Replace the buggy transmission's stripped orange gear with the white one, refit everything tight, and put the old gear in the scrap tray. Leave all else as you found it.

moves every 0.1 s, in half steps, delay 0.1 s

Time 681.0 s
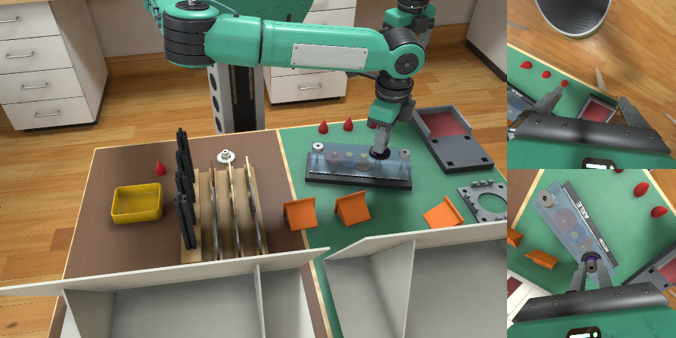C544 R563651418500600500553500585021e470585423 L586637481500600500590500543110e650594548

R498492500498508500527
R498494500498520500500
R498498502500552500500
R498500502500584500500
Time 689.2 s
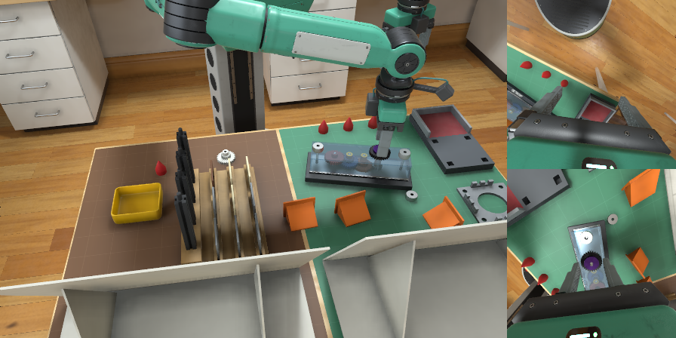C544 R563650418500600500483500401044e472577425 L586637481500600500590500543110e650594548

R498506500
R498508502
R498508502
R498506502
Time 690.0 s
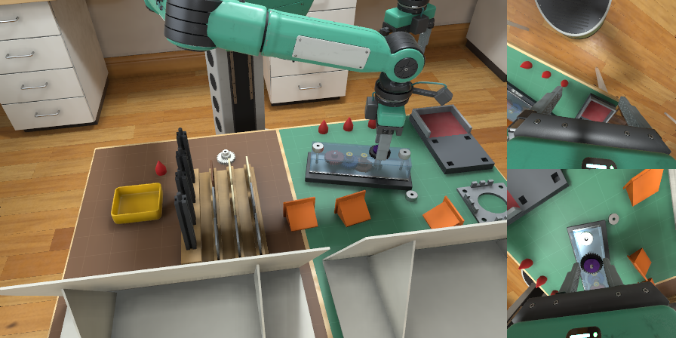C544 R563653418500600500483500402044e472578425 L586637481500600500590500543110e650594548

R498498500500500500460
hold
hold
R496494502
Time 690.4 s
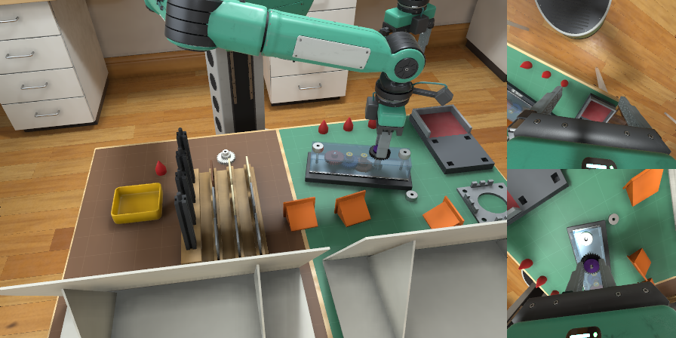C544 R563653418500600500483500402029e472578425 L586637481500600500590500543110e650594548

R496488502
R498480502e502488504
R498476498
R500468486500508500500
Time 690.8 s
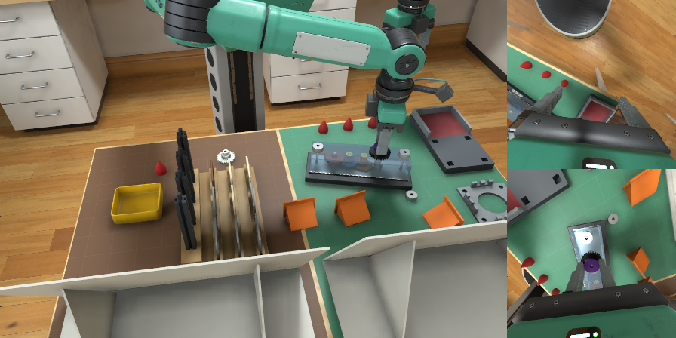C544 R563650418500600500483500402029e472577425 L586637481500600500590500543110e650594548

R502468468500520500500
R506488444500528498500
R506516424500530498500
R506542418500532500500
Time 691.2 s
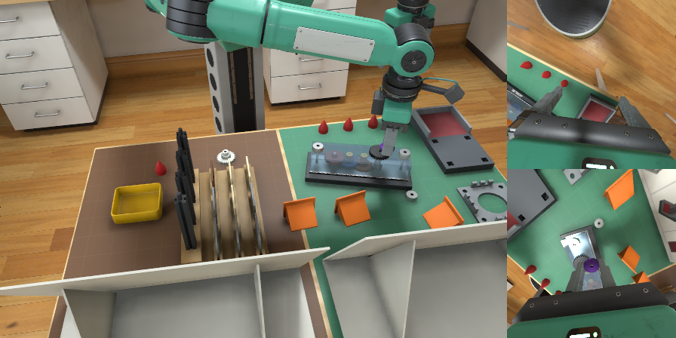C544 R565647410500600500468500405029e473575426 L586636481500600500590500543110e650594548

R506556424498532500500
R508568436498532500500
R506572446498532500500
R502568460498530500500
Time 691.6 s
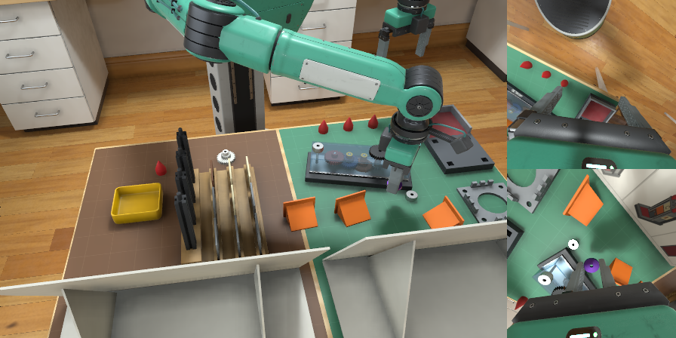C544 R566659394500600501448500415029e479585427 L586637481500600500590500543110e650594548

R500556470498524498500
R500536484498514498500
R498522496
R498510502
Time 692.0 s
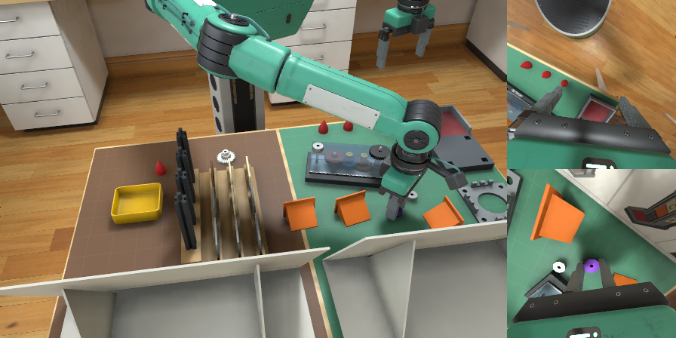C544 R567670389500600500436500423029e484594428 L586637481500600500590500543110e650594548

R498506502
hold
hold
R498500502500500500515
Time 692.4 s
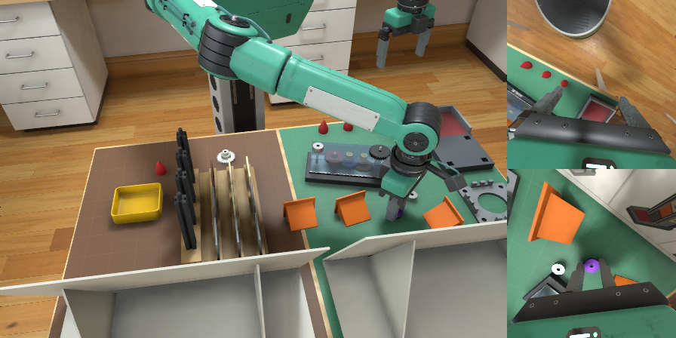C544 R567671389500600500436500423029e485595428 L586636481500600500590500543110e650594548

hold
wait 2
R496498500
R496492500
R496484502500498500510
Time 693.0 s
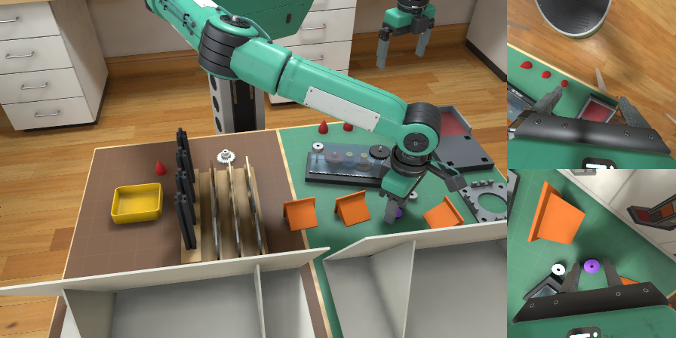C544 R567671389500600500436500423044e485595428 L586637481500600500590500543110e650594548

R498466508500492500500
R496450516500486500500
R494430526500480500500
R492420536500476500500
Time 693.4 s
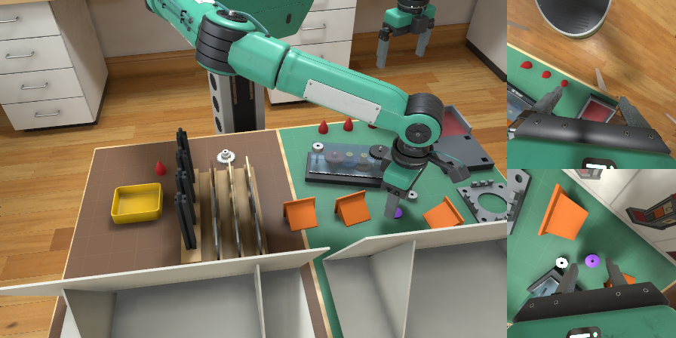C544 R567665390500600500440500420054e483591428 L586637481500600500590500543110e650594548

R490424552500474498500e474444494
R488438570500472500500
R486458582500472500500
R488478586502474500500
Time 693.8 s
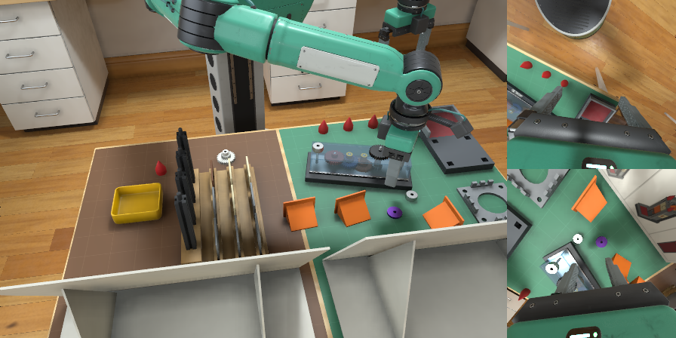C544 R565651400500600499456499410054e476579426 L586637481500600500590500543110e650594548

R488498578502474500500
R490512562502474500500
R494518538502476500500
R496518518500480500500
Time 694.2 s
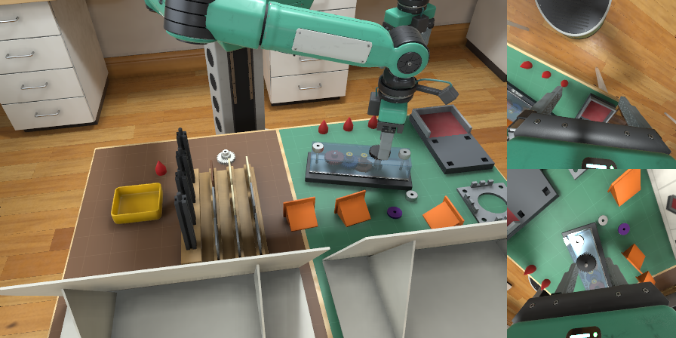C544 R563649416500600499474499404054e472575425 L586637481500600500590500543110e650594548

R496512508
hold
hold
hold
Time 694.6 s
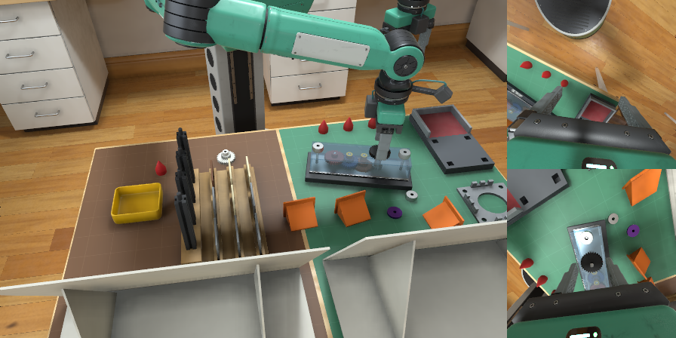C544 R563652418500600499482499402054e472577425 L586637481500600500590500543110e650594548

R498504500
R498512500
R498512500
R498508500
R498504502
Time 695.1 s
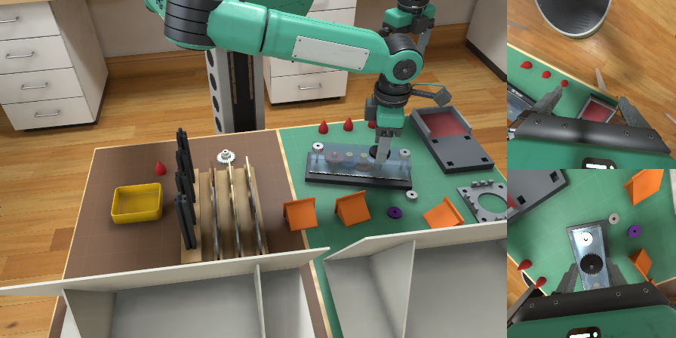C544 R563654418500600499482499402054e472578425 L586637481500600500590500543110e650594548

R498502502
hold
R498498500500500500460
R498498500500500500460
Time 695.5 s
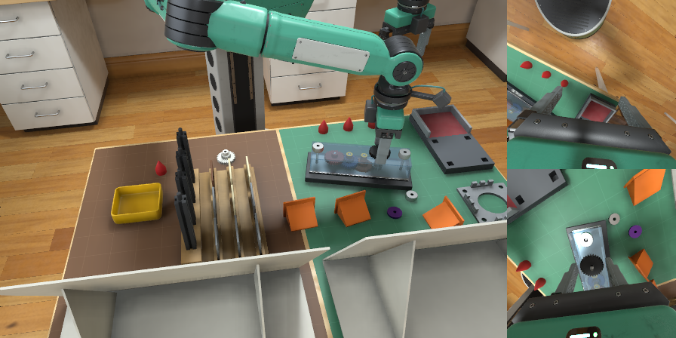C544 R563655418500600499482499402054e472578425 L586637481500600500590500543110e650594548

R496498502500500500460
R496498502500500500490
R498498502500500500490
R498492502500500500490
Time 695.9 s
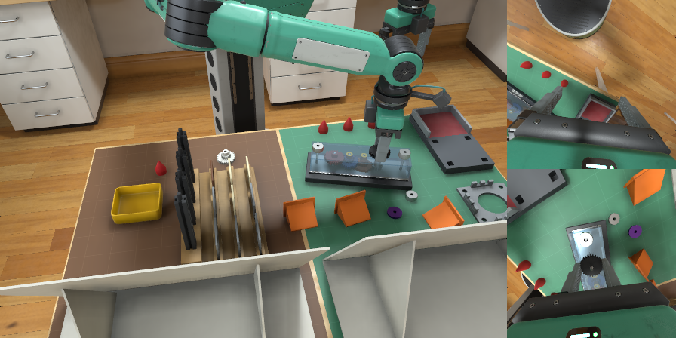C544 R563655418500600499482499402039e472578425 L586637481500600500590500543110e650594548

R498482500
R498470500
R500464500
R512460498
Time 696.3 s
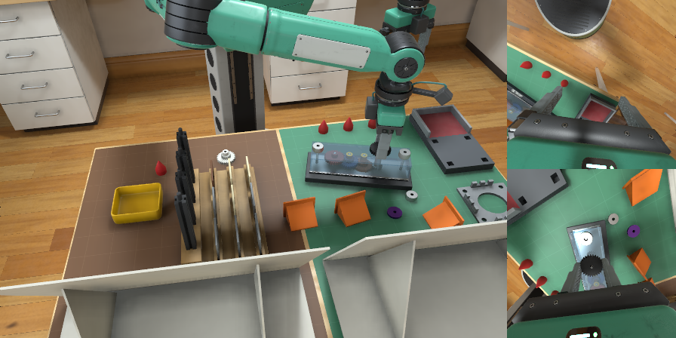C544 R563652418500600499482499402039e472577425 L586637481500600500590500543110e650594548

R528466496
R554484492500498500500
R574506488
R584524486
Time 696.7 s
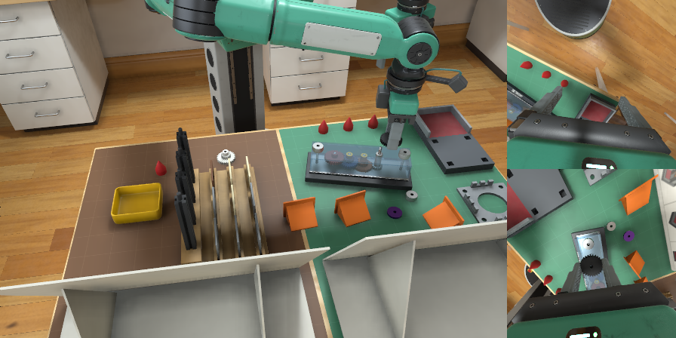C544 R569646417500600500482500402039e478576428 L586636481500600500590500543110e650594548

R578530486
R562534490
R542536494
R520544496
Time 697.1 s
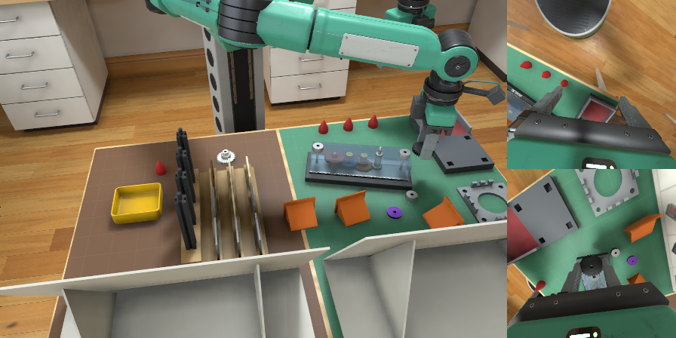C544 R586652414500600500483500401039e495584436 L587637481500600500590500543110e650594548

R504554498
R496556500
R496554502
R498544502
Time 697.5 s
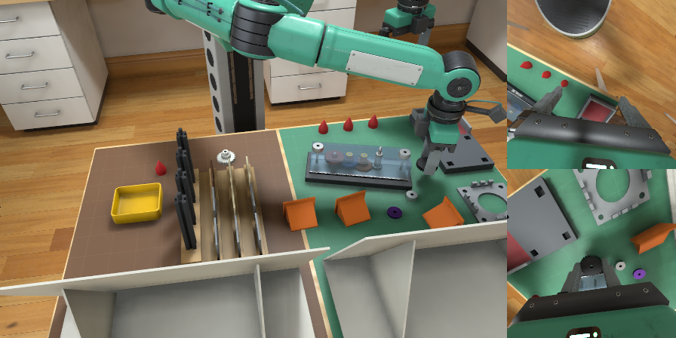C544 R589662414500600500483500401039e499591438 L586637481500600500590500543110e650594548

R498534502
R498520500
R496512502
hold
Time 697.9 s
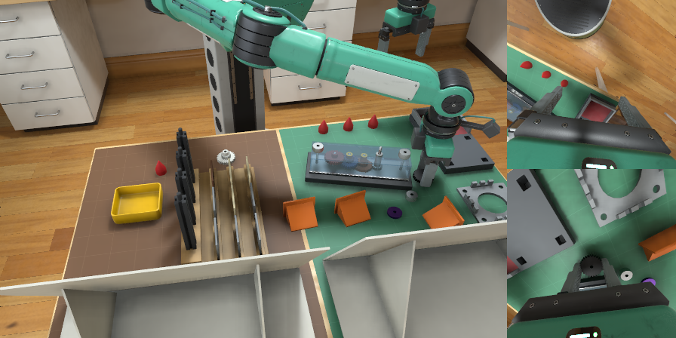C544 R589670414500600499483499401039e500596438 L586637481500600500590500543110e650594548

hold
R498500502502500500515
hold
hold
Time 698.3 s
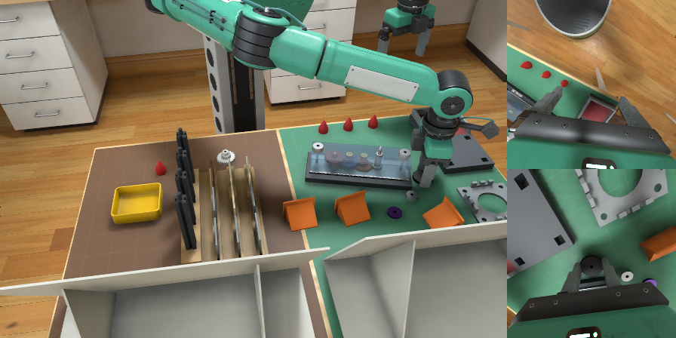C544 R589671414500600499483499401043e500596438 L586637481500600500590500543110e650594548

hold
R496490502
R496478500
R498460500
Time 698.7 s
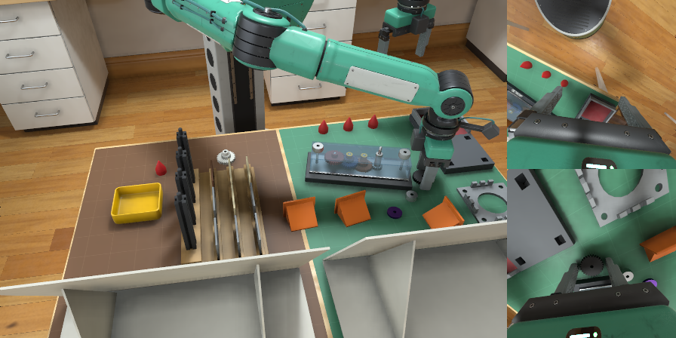C544 R589670414500600500483500401054e500596438 L586637481500600500590500543110e650594548

R498444502
R498434502
R496430500
R494440500500516500483
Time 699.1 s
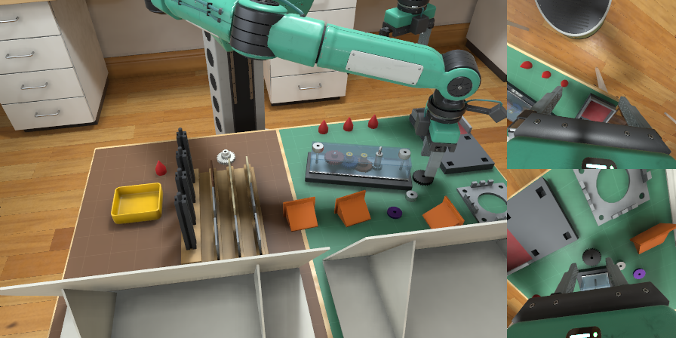C544 R589659414500600500483500401054e499590437 L586637481500600500590500543110e650594548

R492458502500544500500e500472504
R488470502500572500500
R480470504500592500500
R472472506500602500500
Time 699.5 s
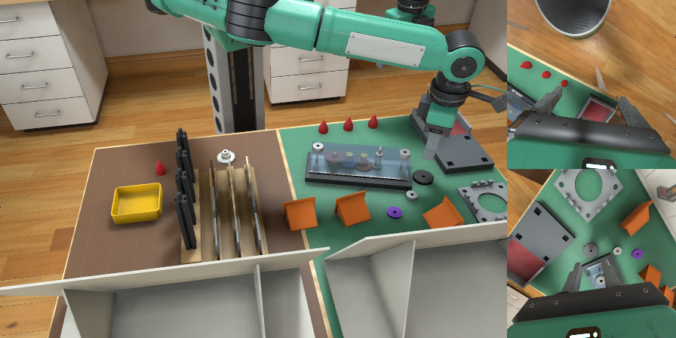C544 R587650414500600500448500414037e498583437 L586637481500600500590500543110e650594548

R464482508500606500500
R460492506500606500500
R460502508500606500500
R466508508500604500500
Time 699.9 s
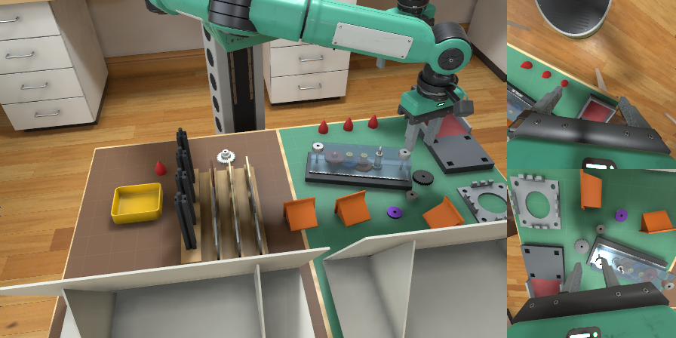C544 R580648415500600500404500473037e491577434 L586637481500600500590500543110e650594548

R474514506500606500500e486486496
R482514504500600500500e498486502
R490510500500588500500
R494508502500562500500
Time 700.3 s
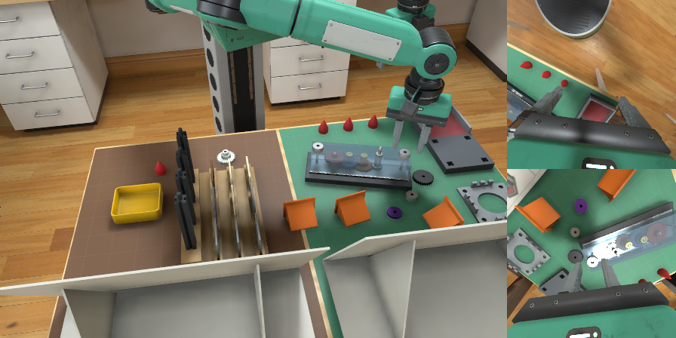C544 R576651416500600500410500544037e487573433 L586637481500600500590500543110e650594548

R498502500500530500500
hold
hold
hold
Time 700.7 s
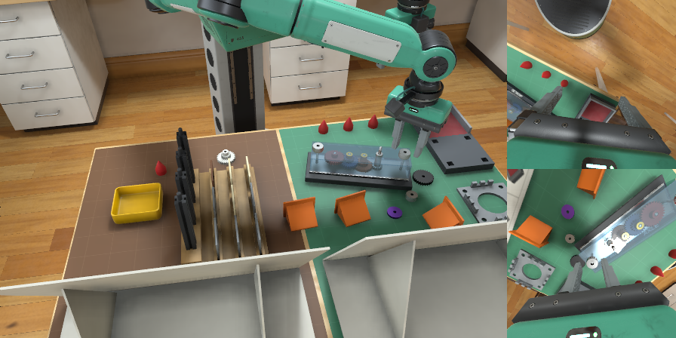C544 R576651416500600500421500561037e487572433 L586637481500600500590500543110e650594548

R496506502
R496514504
R496516502
R498512502
hold
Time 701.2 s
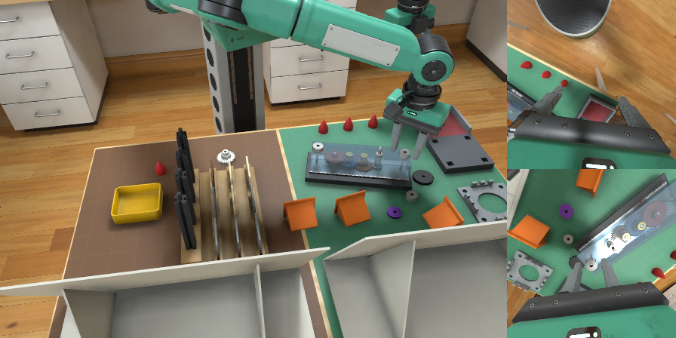C544 R576654416500600500421500561037e487573433 L586637481500600500590500543110e650594548

R498502502
hold
R498500500500498500463
hold
